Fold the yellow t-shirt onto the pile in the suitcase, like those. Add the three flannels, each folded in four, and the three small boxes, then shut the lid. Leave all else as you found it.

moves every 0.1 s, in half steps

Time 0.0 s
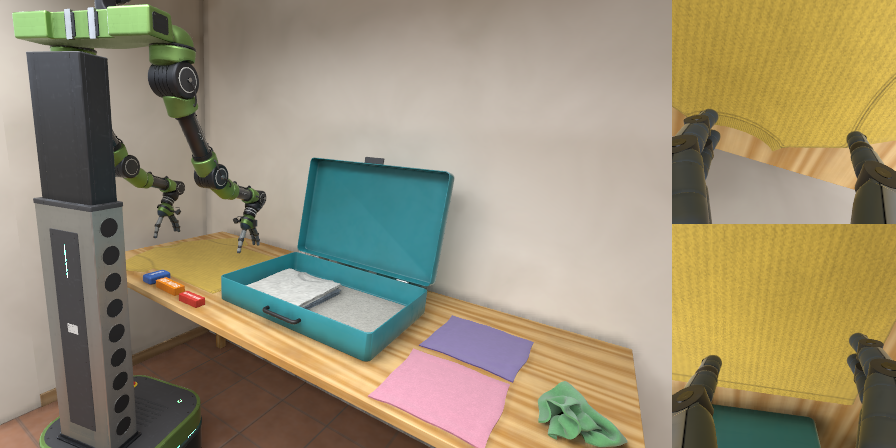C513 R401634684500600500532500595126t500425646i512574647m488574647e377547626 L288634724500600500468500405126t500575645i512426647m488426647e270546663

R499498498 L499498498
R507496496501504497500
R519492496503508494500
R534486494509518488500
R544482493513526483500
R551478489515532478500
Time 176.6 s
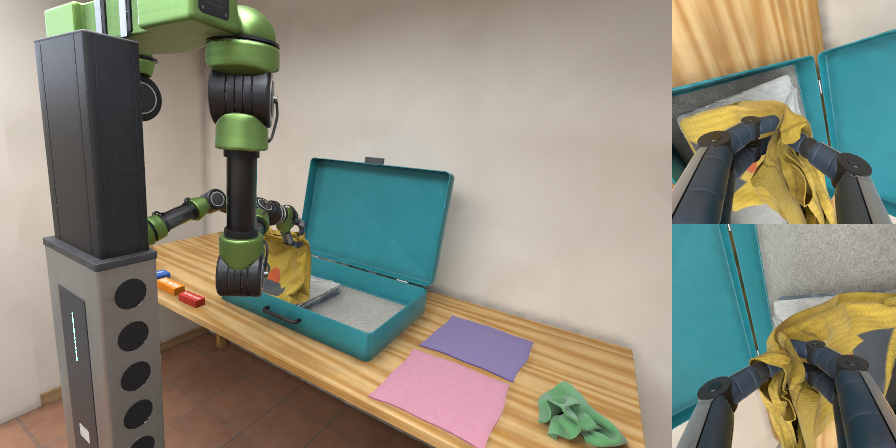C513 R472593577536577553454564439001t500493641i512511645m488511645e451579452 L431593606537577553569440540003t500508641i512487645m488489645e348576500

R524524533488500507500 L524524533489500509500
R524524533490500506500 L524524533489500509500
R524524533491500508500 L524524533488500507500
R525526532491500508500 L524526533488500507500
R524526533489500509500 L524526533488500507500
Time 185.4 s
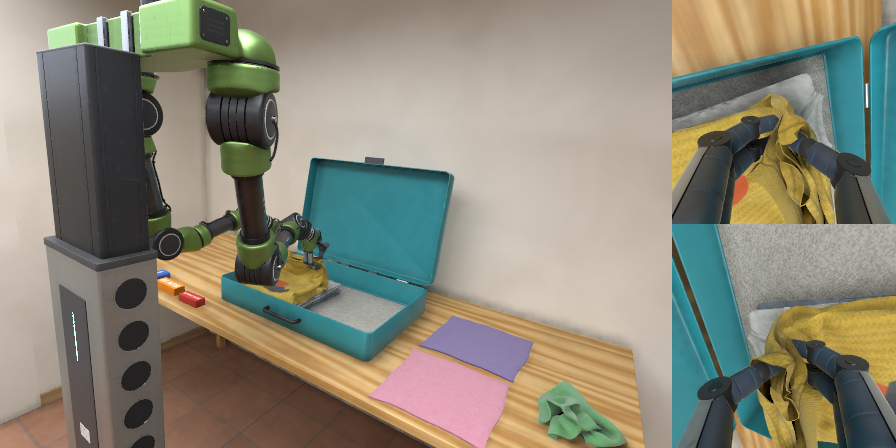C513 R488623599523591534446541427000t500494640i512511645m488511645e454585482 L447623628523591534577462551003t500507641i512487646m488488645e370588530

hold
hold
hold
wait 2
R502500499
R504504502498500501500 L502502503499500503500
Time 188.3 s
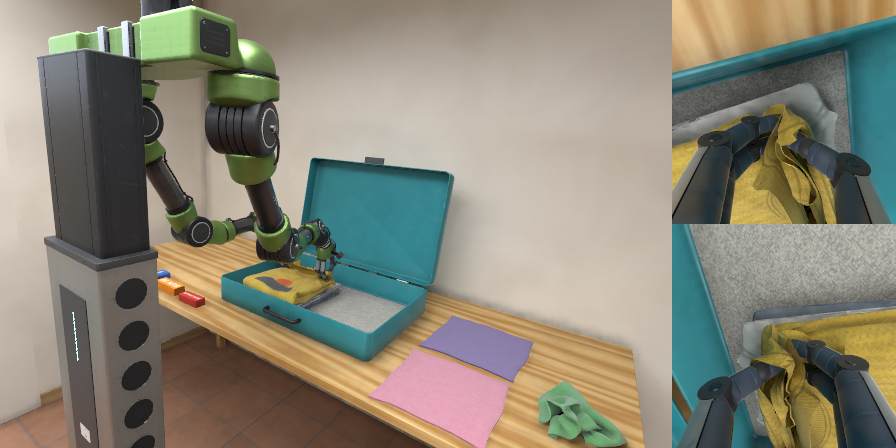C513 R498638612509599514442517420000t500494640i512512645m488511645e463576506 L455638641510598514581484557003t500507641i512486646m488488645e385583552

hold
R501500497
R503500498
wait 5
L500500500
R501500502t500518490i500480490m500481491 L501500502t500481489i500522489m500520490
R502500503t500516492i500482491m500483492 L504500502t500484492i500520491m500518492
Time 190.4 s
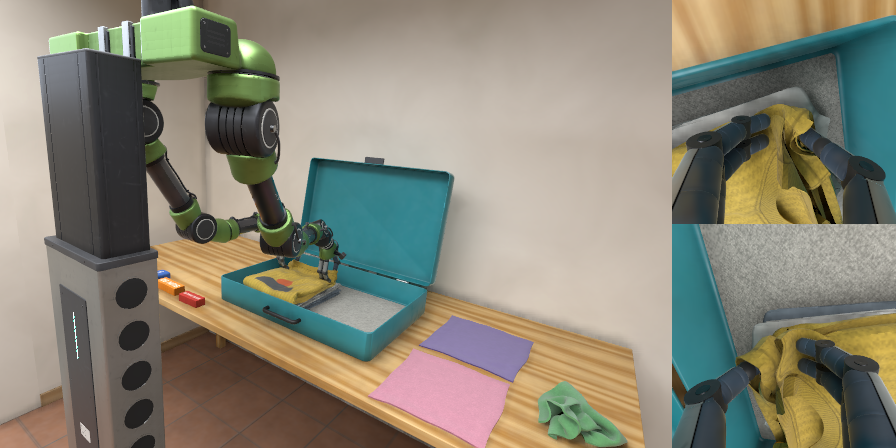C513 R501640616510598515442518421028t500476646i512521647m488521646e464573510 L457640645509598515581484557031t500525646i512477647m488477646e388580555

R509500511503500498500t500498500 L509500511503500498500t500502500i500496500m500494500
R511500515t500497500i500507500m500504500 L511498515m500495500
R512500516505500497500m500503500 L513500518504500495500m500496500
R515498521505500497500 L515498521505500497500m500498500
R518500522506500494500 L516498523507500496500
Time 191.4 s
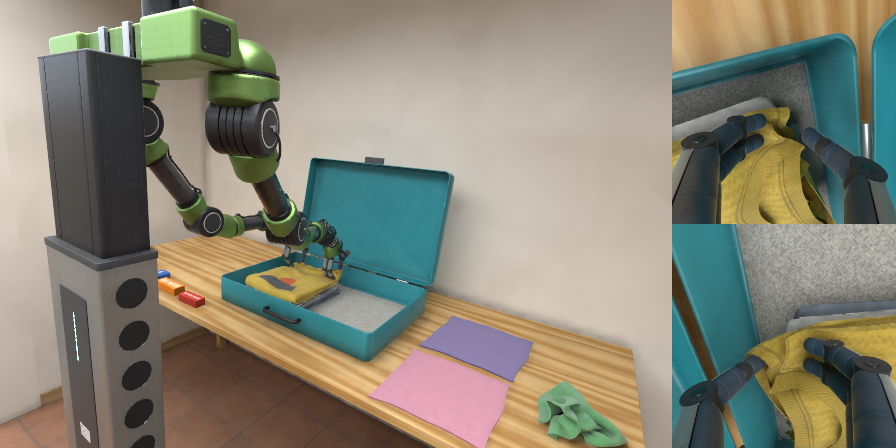C513 R506638624514597521443525422037t500473646i512528646m488527647e467567517 L463638653513597521580477556036t500527646i512474647m488473646e392576561

R499450494t500499500 L499450494t500501500i500499500
R487434478502500499500i500499501 L488432479m500501500
R478422462t500497500i500500501m500501500 L479422464t500502500i500499500m500499500
R470416453 L470416453i500499500
R466416446t500497500i500501500 L466416446i500499500m500498500
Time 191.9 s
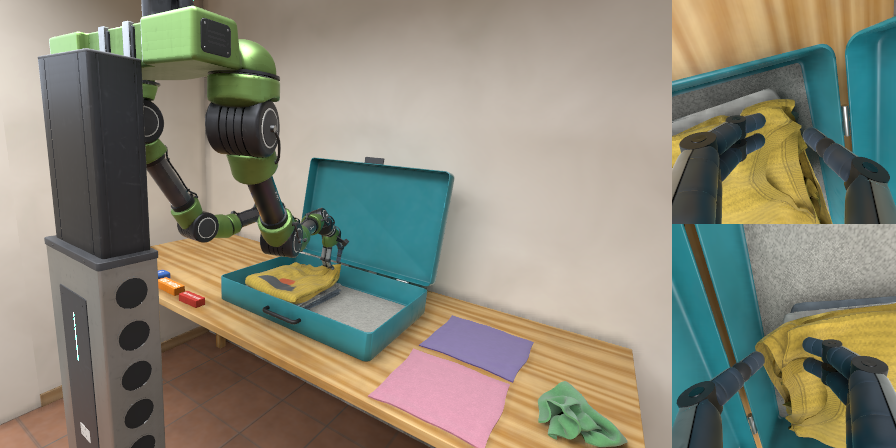C513 R503625619514597522443526422040t500471646i512527647m488527647e465573510 L460624648514597522580476556039t500529646i512473647m488473646e388580556

R465422448t500499500m500501500 L467422447500500500500
R469434455 L471434454
R479454468t500501500 L479454468
hold
hold
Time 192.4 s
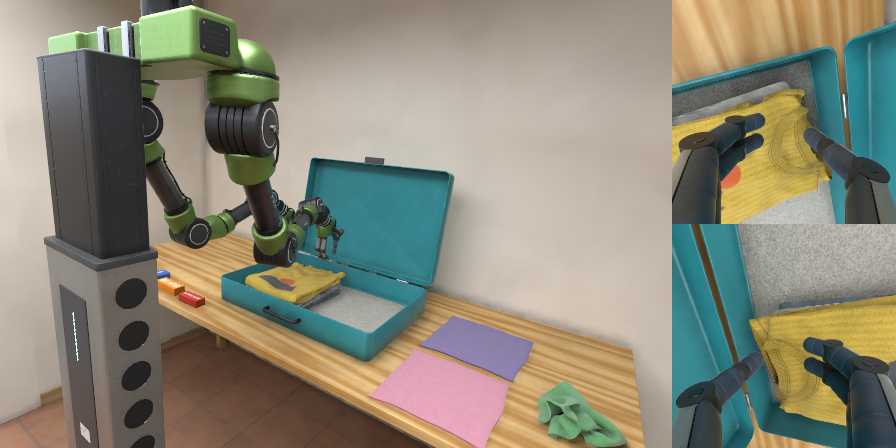C513 R498615612514597522443526422040t500471646i512528647m488528647e462578503 L455614641514597522580476556040t500529646i512472647m488472646e384583551

hold
hold
hold
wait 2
R501494497 L499494498
R501482497e502480503 L499482498e502482503
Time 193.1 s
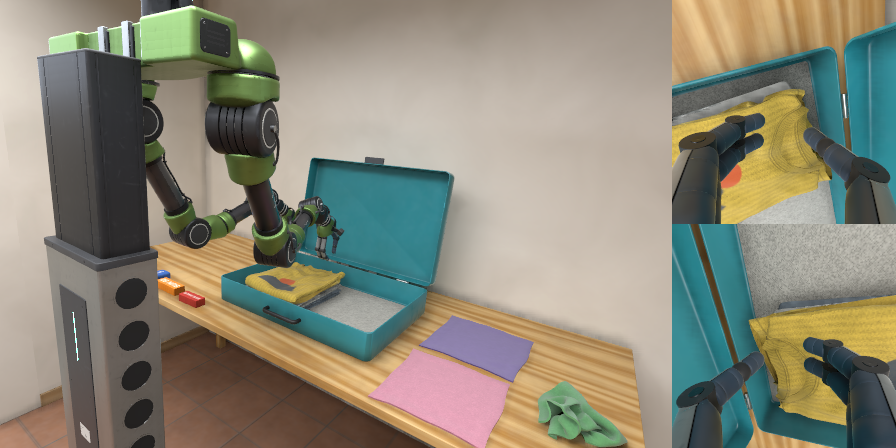C513 R498614612514597521443526422040t500471646i512528647m488528647e462579503 L455614641514597521580476556040t500529646i512472647m488472646e384583551

R499464498e502462503 L501464497e502464503
R499444498e502446503 L501444497e502448503
R498430497e500440504 L501432497e503440505
R500430496e502438503 L498432497e503440505
R501434497e502438503 L499434498e503440505
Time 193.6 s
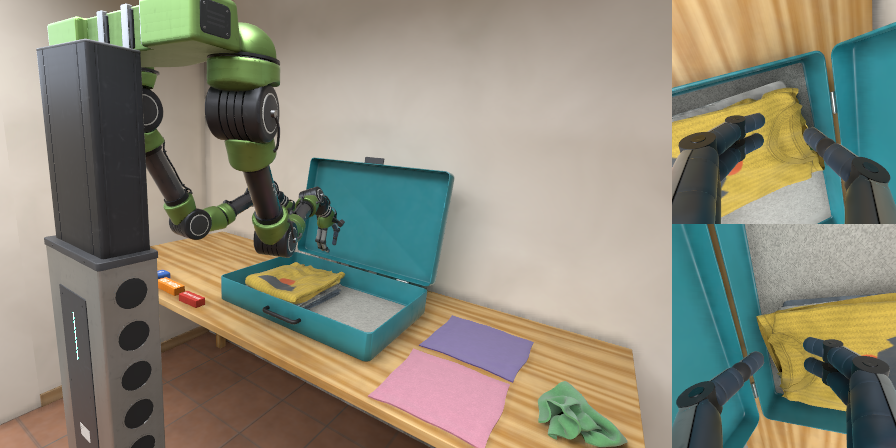C513 R498604612514597521443526422040t500471646i512528647m488528647e462570503 L455604641514597522580476556040t500529646i512472647m488472646e384575551

R501442497e502440503 L499440498e502440503
R499446498e502440503 L499444498e501440502
R499456498e501444502 L501456497e500444500
hold
hold
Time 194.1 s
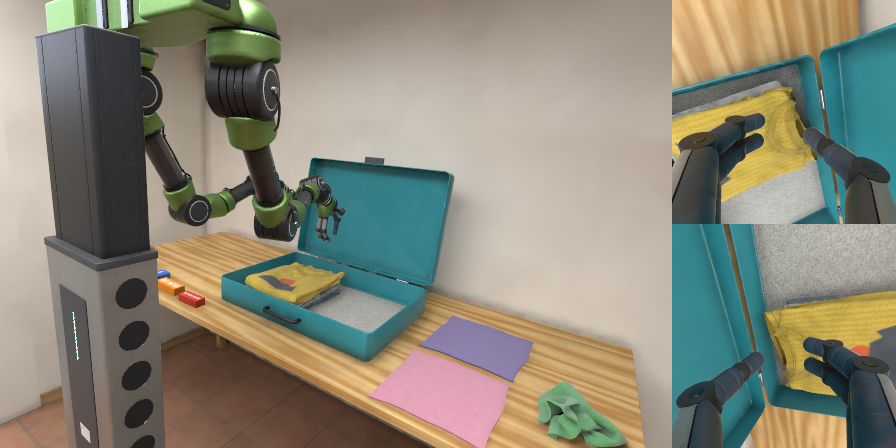C513 R498595612514597521443526422040t500471646i512528647m488528647e462559503 L455595641514597522580476556040t500529646i512472647m488472646e384564551

hold
L499496498
hold
L499496498
hold
hold
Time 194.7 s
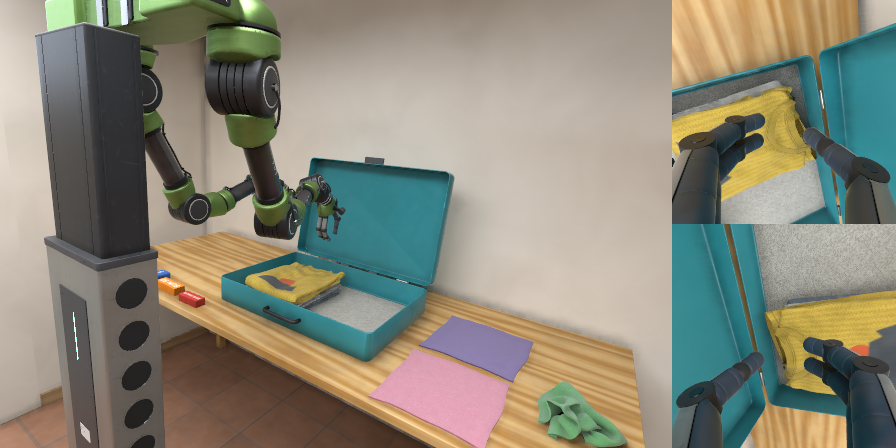C513 R498595612514597521443526422040t500471646i512528647m488528647e462559503 L455594641514597521580476556040t500529646i512472647m488472646e384564551

B500496500
B499490500
B499483500
B498477500
B498470501
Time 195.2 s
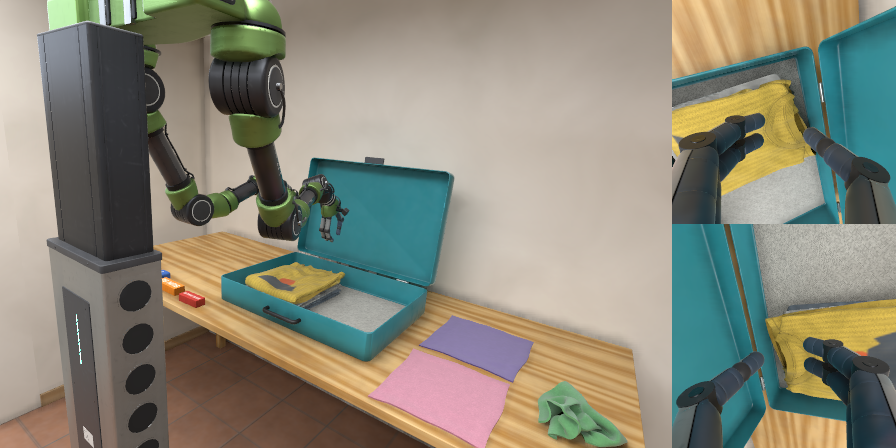C513 R503595609515597521443526422040t500471646i512528647m488528647e467559499 L460594638514597521580476556040t500529646i512472647m488472646e389564547

B498463501
B497457500
B497452500
B496448501
B496443501
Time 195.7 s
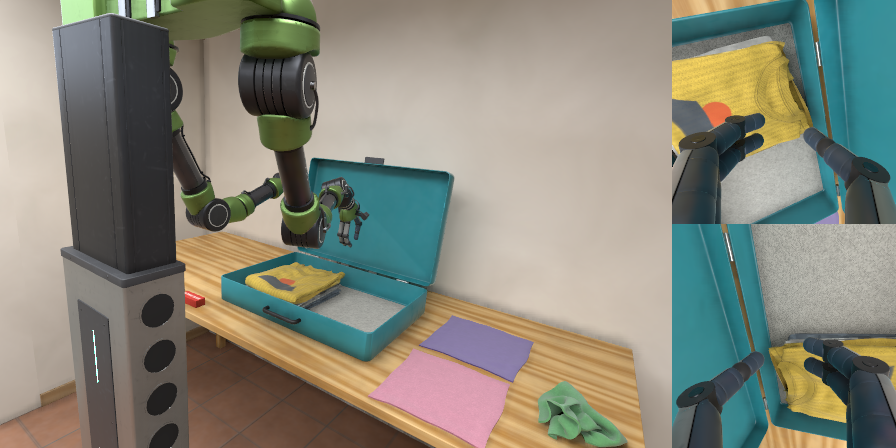C513 R521594594514597521443526422040t500471646i512528647m488528647e485559485 L478594623514597521579476556040t500529646i512472647m488472646e407564532

B496438501
B496434501
B495432501
B495429500
B495427500
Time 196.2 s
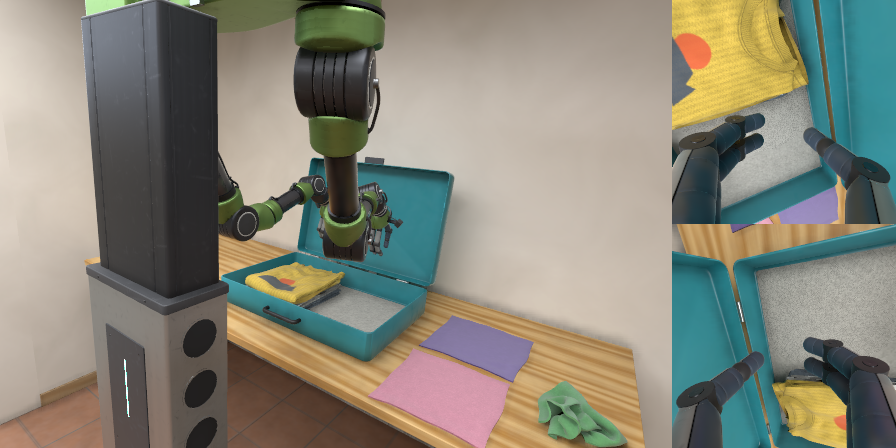C513 R548595573514597521443526422040t500471646i512528647m488528647e512559463 L505594602514597522579476556040t500529646i512472647m488472646e434564510

B495426501
B495426501
B495425501
B495426501
B495427501
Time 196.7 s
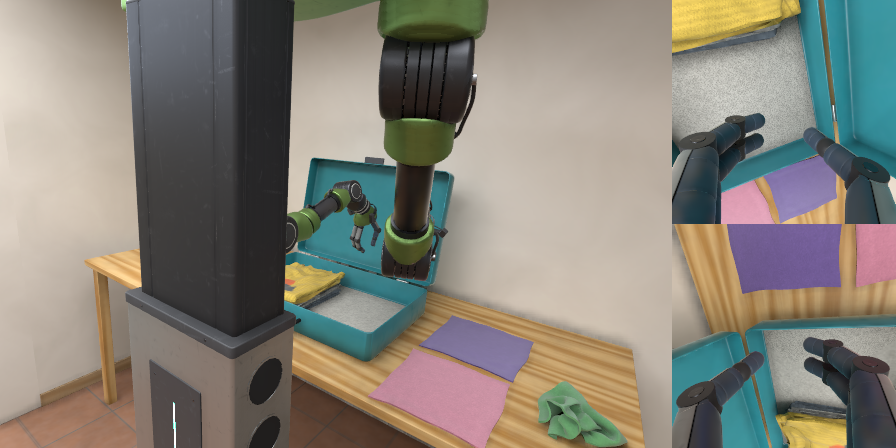C513 R578594549514597522444526422040t500471646i512528647m488528647e542559439 L535594577514597522579476556040t500529646i512472647m488472646e465564486

B495429500
B496432501
B496435501
B496439501
B496443500
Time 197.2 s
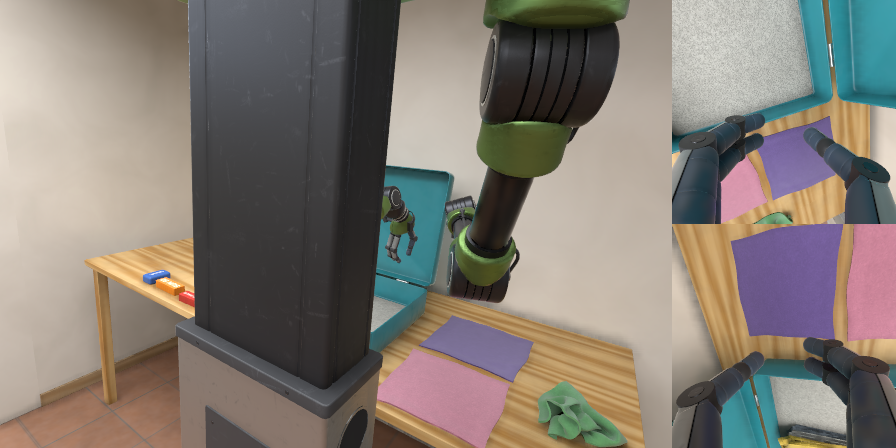C513 R606595527514597522444526421040t500471646i512528647m488528647e570559417 L563594555513597522579476557040t500529646i512472647m488472646e492564464

B496447500
B497452501
B497458501
B498464500
B498470500
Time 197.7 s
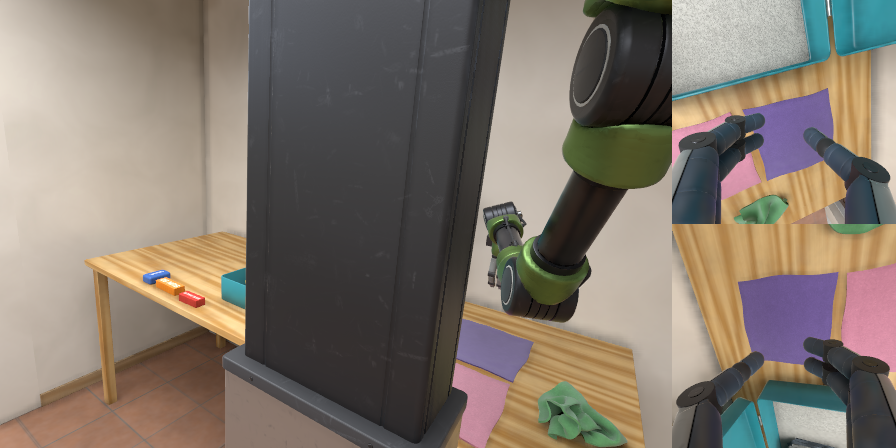C513 R625594512514597522444526421040t500471646i512528647m488528647e589559402 L582594540513597522579476557040t500529646i512472647m488472646e512564449

B498477500
B498483500
B499490500
hold
hold
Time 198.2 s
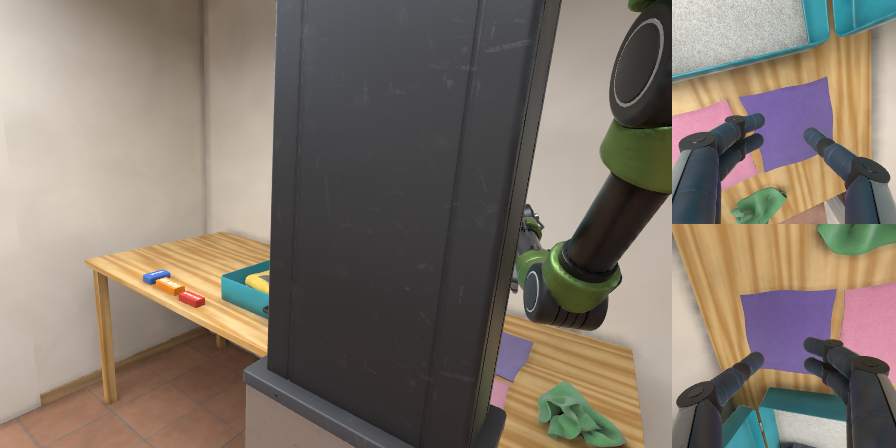C513 R631594507514597522444526421040t500471646i512528647m488528647e595559397 L588594535513597522579476557040t500529646i512472647m488472646e518564444

hold
hold
hold
hold
R497518483497500502500 L495518484497500502500
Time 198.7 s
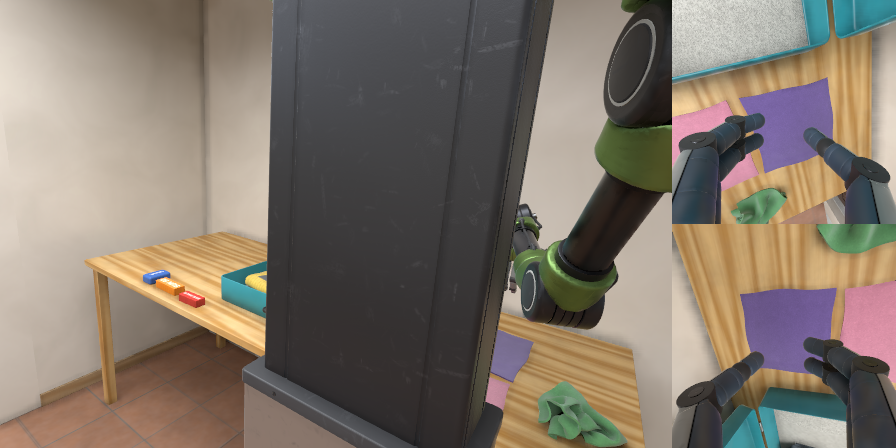C513 R631594507514597522444526421040t500471646i512528647m488528647e595559397 L587594536514597522579476557040t500529646i512472647m488472646e517564444

R490540471493500504500 L487540473493498504500
R484564456488500507500 L480564461490498506500
R480578447486498508500 L475578452487496510500
R480590438484498512500 L472590444484496512500
R479598431482498513500t500501500i500499500m500499500 L470598441482496513500m500501500
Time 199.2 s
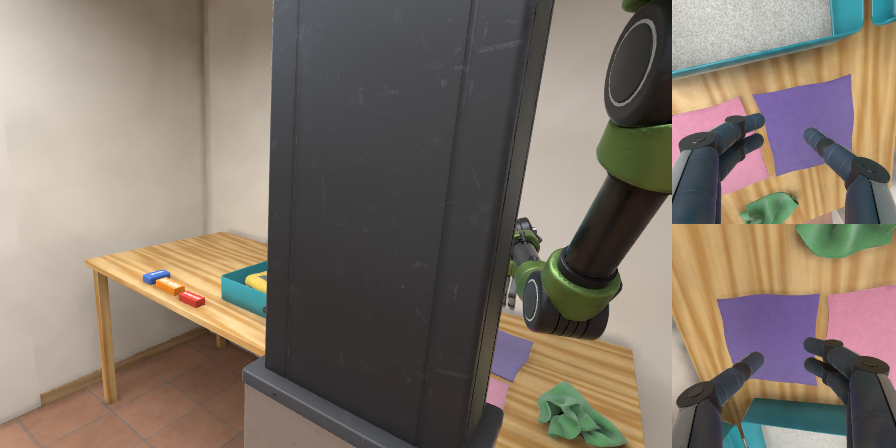C513 R628606500510598515444518419040t500471646i512528647m488528647e595561393 L583606529509598515579484559040t500529646i512472647m488472646e515566440

R478602430482498513500 L469602439481496511500
R478602430481498511500 L469604439481496511500
R477602432481498511500 L467602440481494511500
R480598438481500511500 L469600444482496513500
R480594447484500509500 L475594452485496511500
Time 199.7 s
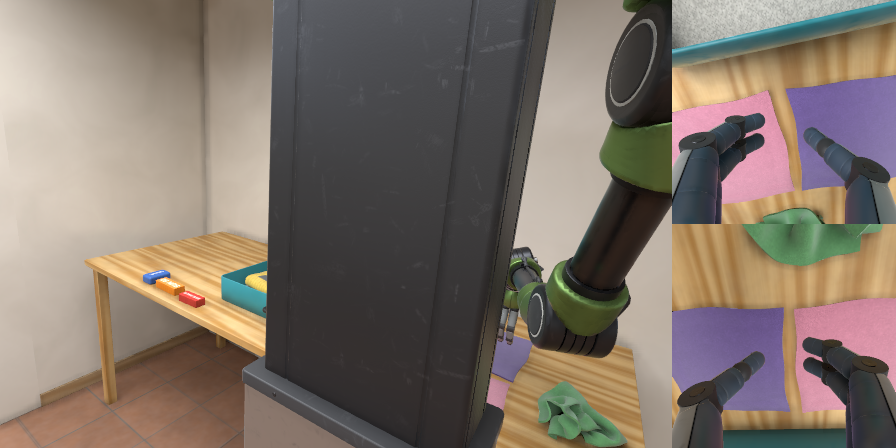C513 R623626486501600502443502418039t500472646i512527647m488527647e594565386 L577626518500600503578498563039t500529646i512472647m488473646e512568435

R484588456491500508500 L480588461
R488580468 L483578471495498503500
R490572476 L487570478
R493560483498500501500 L490560483
R493548488 L493550488
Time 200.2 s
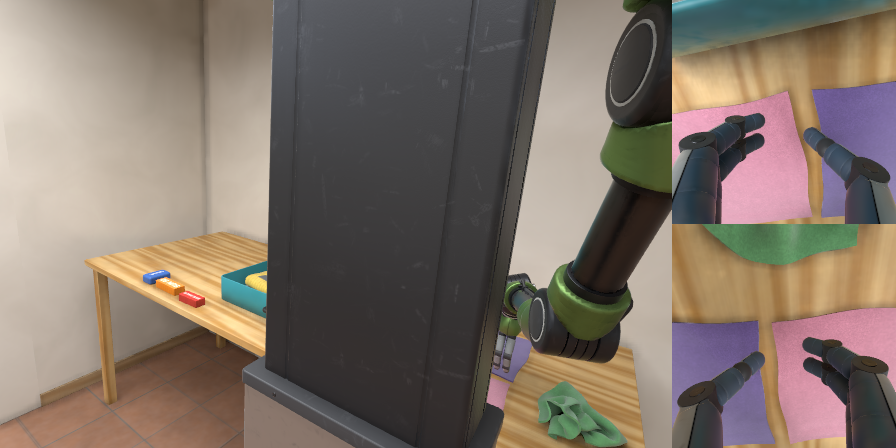C513 R621642480498600497443497418038t500472646i512527647m488527647e593565385 L574642512497600498577503564039t500529646i512472647m488473646e511569433

R496532493 L496532493
L498516497
hold
hold
R499498498
hold
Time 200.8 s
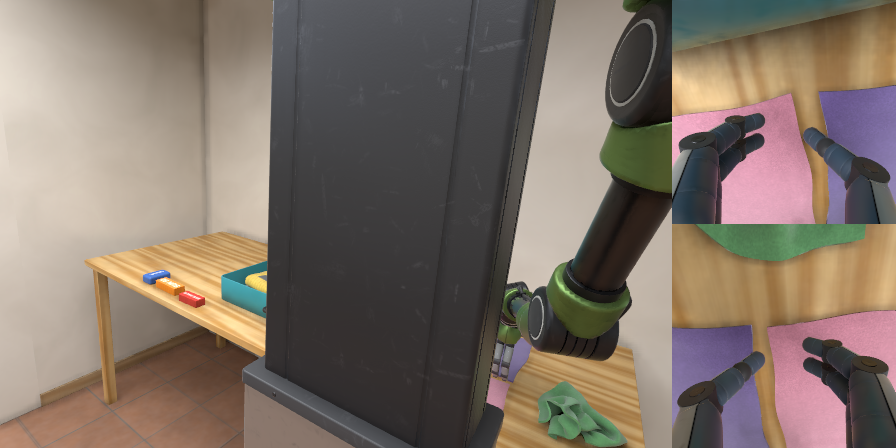C513 R620647479498600497443496418038t500472646i512527647m488527647e593565386 L573646511497600498577503564039t500529646i512472647m488473646e511569434

hold
hold
R499512498 L501512497
R499524498 L501526497
R497532499 L501534497
R497532499 L501534497
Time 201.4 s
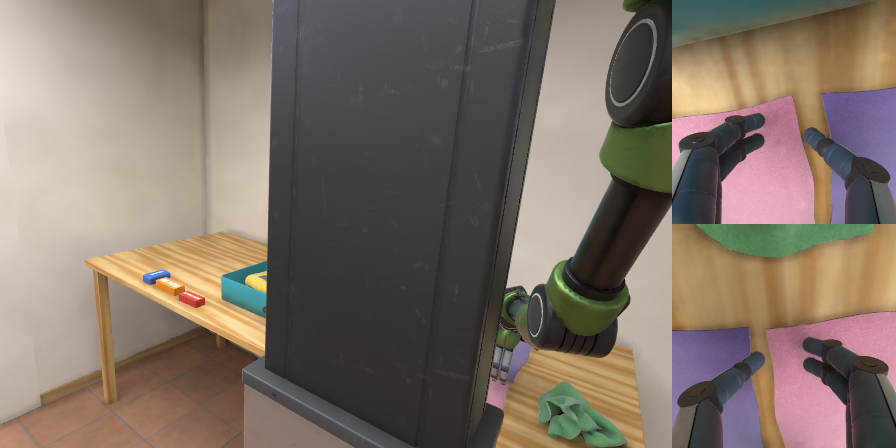C513 R620650480498600497443496418038t500472646i512527647m488527647e594564387 L574650511497600498577503564039t500529646i512472647m488473646e512568434

R497528499 L501528497
R498526497 L501522497
R501520497 L499518498
R501516497 L499514498
R501512497 L499514498
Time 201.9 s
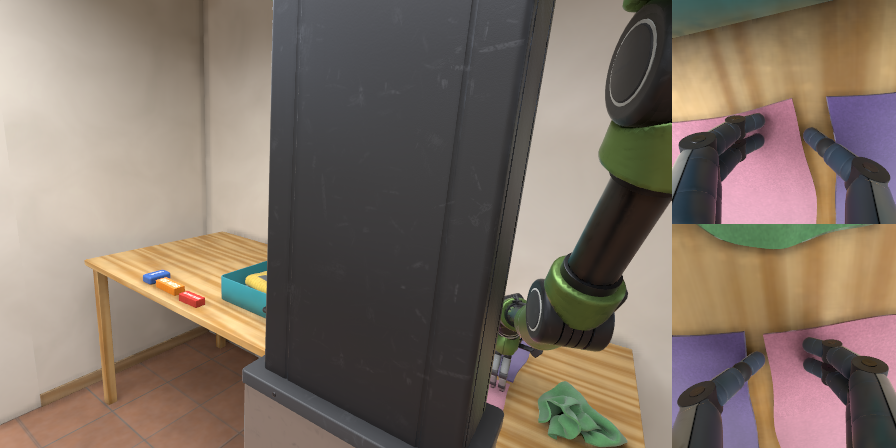C513 R620655480498600497444496418039t500472646i512527647m488527647e594563389 L574655511497600498577503564039t500529646i512472647m488473646e513568436

R499512498 L499512498
Li500501500
hold
Lt500499499
hold
hold
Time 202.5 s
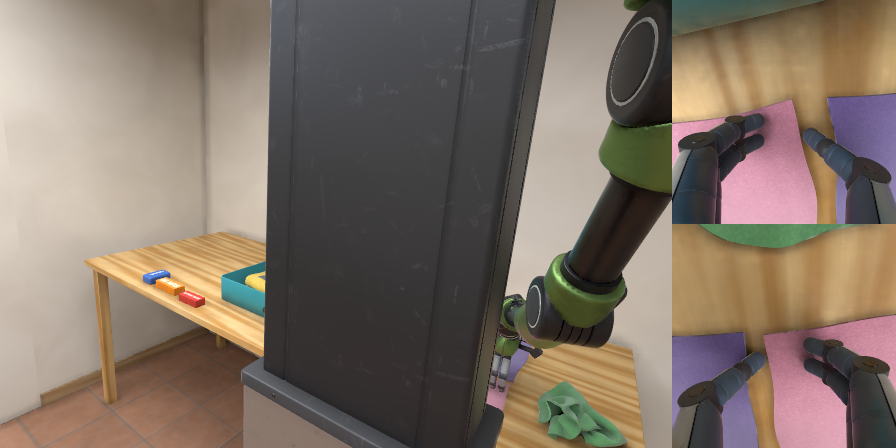C513 R620655480498600497444496418039t500472645i512528647m488528646e595562391 L574655511497600498577504564038t500528645i512472646m488473646e514567437

hold
R499508494t500502500i500498500m500499500 L497508495t500499500i500502500m500501500
R495508491t500508498i500494499m500494499 L493508492t500492498i500507499m500506499
R493508488t500518494i500486496m500486496 L490506492t500496500i500505500m500504500
R492508486t500527488i500477493m500478493 L489506490t500497501m500503501
R493506488t500526487i500477492m500477492 L489506490t500498501i500503501m500503501
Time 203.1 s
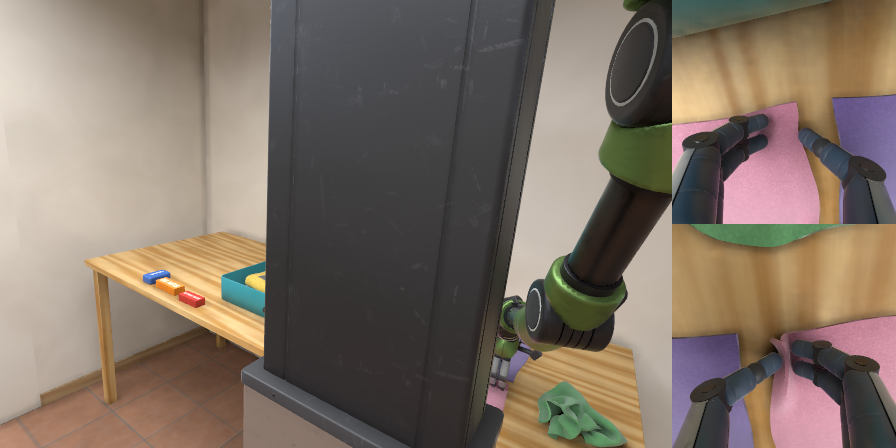C513 R619656478498600497444496418001t500494637i512512642m488512642e594563389 L573655510497600498577503564030t500523645i512477646m488477646e513568436

R493502488t500518491i500482494m500482494 L488506488t500497501i500503501m500503501
R493500488t500511496i500488497m500488497 L487506486t500496501i500504501m500503501
R492500486t500512496i500488497m500488497 L487508486t500496501i500504501m500503501
R494502485t500513495i500487496m500488496 L486508487t500495500i500504501m500503501
R494502485t500515493i500485494m500486494 L488508488t500494499i500504500m500504500
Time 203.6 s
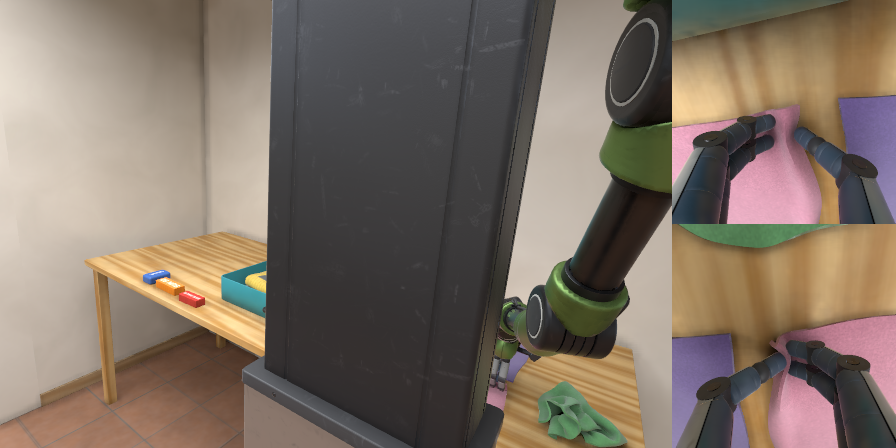C513 R618656477498600497444497418000t500494639i512510643m488509643e593565386 L571655509498600498577503564017t500518646i512484646m488484646e511569433

Rt500516493m500485494 L489508490i500504500m500504500
R495504491t500515493m500486494 L492508491t500491497i500505499m500504499
Rt500514493i500486494m500487494 Lt500482492i500512496m500511496
Rt500513494i500487495m500487495 Lt500477488i500516493m500515494
R499504494t500511495i500488495m500489495 Lt500484492i500512496m500511496
Rt500517491i500483493m500484493 Lt500482490i500513495m500512495
R499504494t500518490i500482492m500482492 Lm500512495
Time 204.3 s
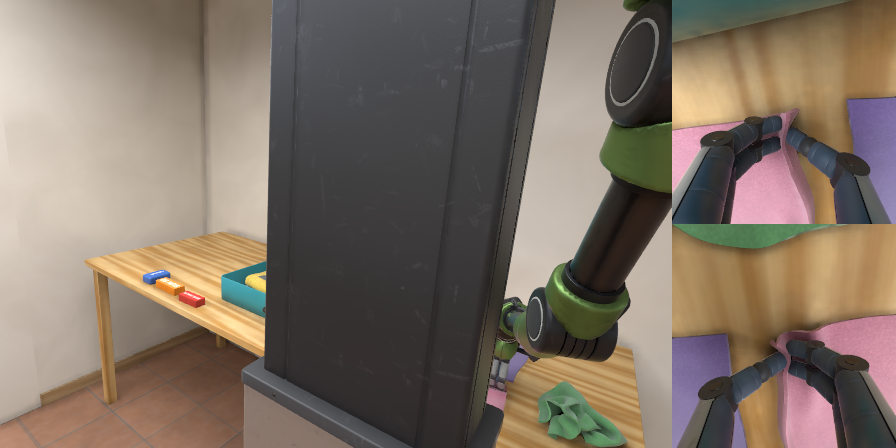C513 R617656476498600497444497418000t500494640i512510644m488509644e593565385 L570656508497600498577503564001t500509643i512491644m488492644e510569432

Rt500519489i500481491m500482491 L499502498t500477486i500518492m500516492
R499502494m500482491 Lt500475485m500517492
Li500519491m500517492
hold
L498500497
Lm500517492
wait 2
R498494492 L497494495
R497486490 L496484493
R494476485 L493474488
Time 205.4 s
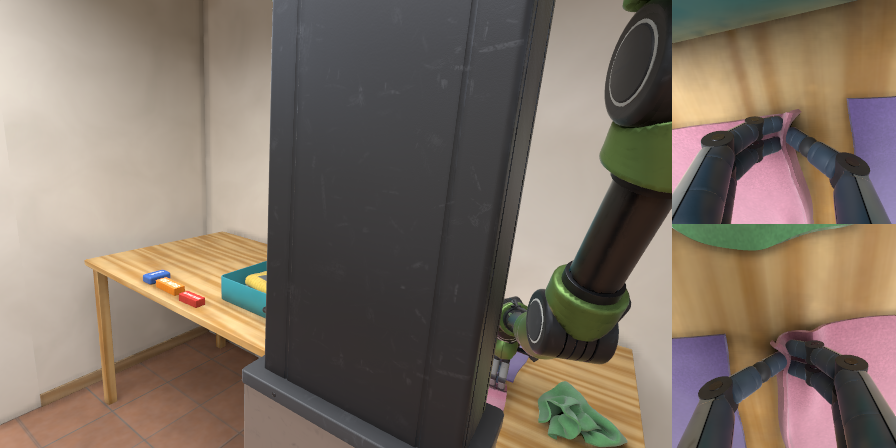C513 R617655476498600497444496418000t500494640i512510644m488509644e592566384 L570655508497600498577503564000t500509643i512491644m488492643e510569432

R490466483 L489464485
R486456476 L484458477
R482452469 L480452470
R478448462 L476450463
R473448458 L474446460
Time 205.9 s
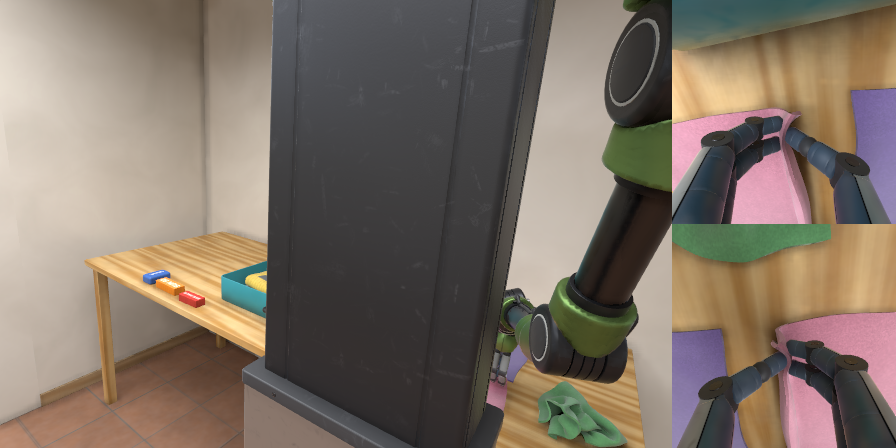C513 R615647471498600497443497418000t500494640i512510644m488509644e590569376 L567647504498600498577503564000t500509643i512491644m488492643e505571425

R471446454 L472446456
R471448454 L469446455
R470448453 L467450452
R469452451 L466452450
R465456448 L465456448
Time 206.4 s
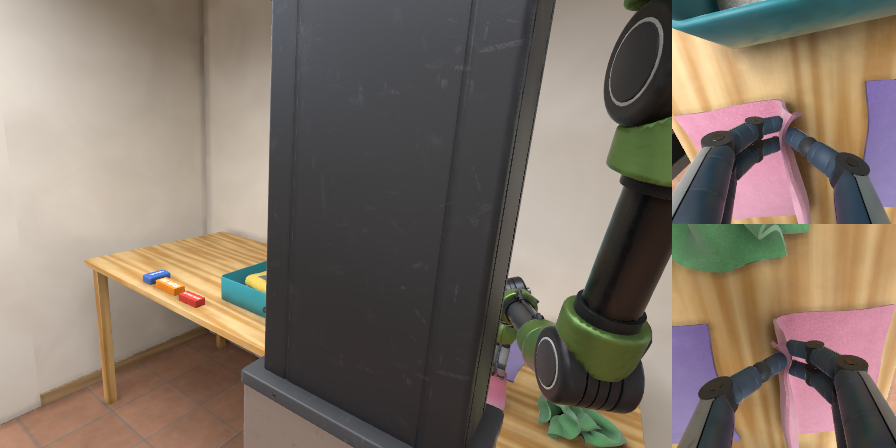C513 R609637463498600497444497418000t500494640i512510644m488509644e587572364 L561637495498600498577503564000t500509643i512491644m488492643e498573415

R467462447 L465462448
R464472447 L465472448
R466484446 L464484447
R466502446 L466500446
R464516447 L464516447
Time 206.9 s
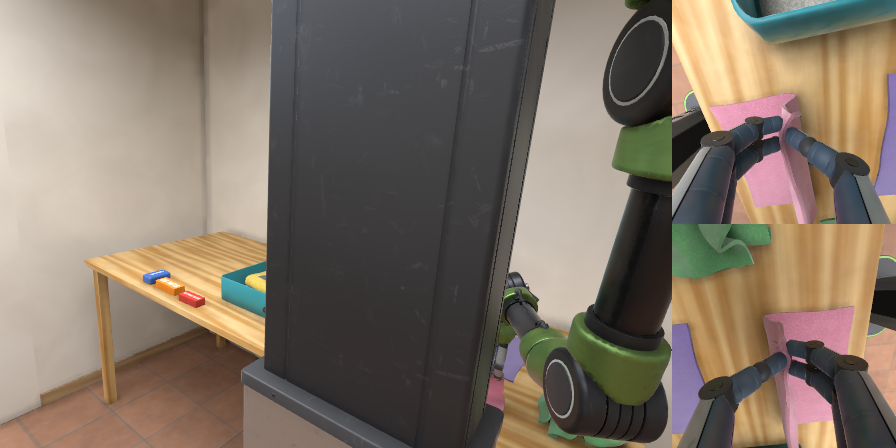C513 R602632453498600497444497418000t500495640i512510644m488509644e586573353 L554632485498600498577503564000t500509643i512491644m488492643e490573405

R465528448 L465528448
R466536450 L465536448
R469540451 L469540451
R470544453 L470542453m500517492
R472544456 L472544456
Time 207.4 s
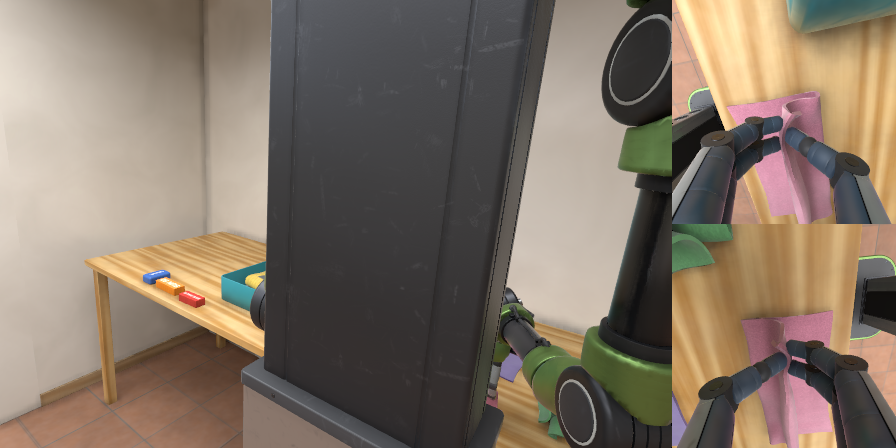C513 R595639443498600497443496418000t500495640i512510644m488509644e585573344 L548639475497600498577503564000t500509643i512491644m488492643e484572397

R473544458 L471542459
R475542461 L473542462
R476540463 L474540464
R478536466 L479536468
R483530471 L481530472
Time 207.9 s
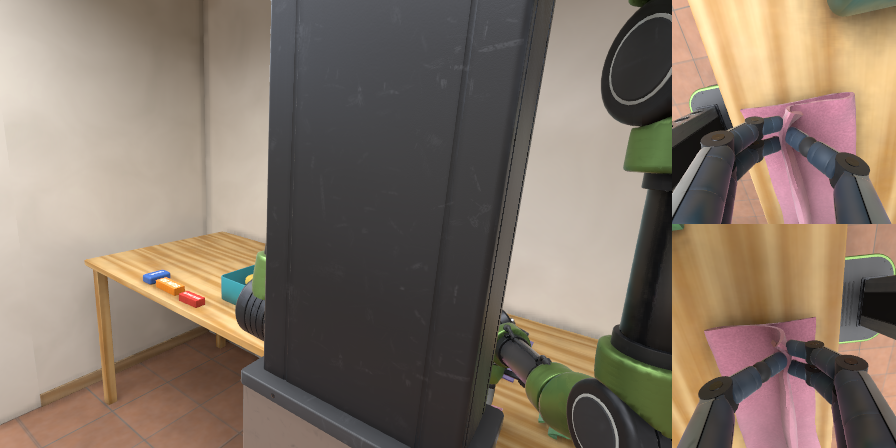C513 R590647436498600497444496418000t500495640i512510644m488509644e586573339 L543647468497600498577503564000t500509643i512491644m488492644e480570392

R489520481 L488520479
R494510490
hold
hold
hold
hold
